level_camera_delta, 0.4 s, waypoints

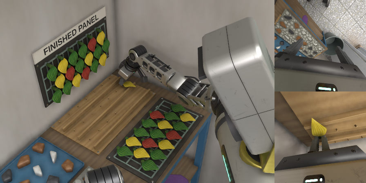R -72 1021 1200, -34 91 24, -56 1 -83, 10. L -62 743 345, 0 100 0, 4 0 -100, 110. Base. Camera 1042, 0 67 74, 100 1 0

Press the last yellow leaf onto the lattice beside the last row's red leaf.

R506480495500500500498 B500500500
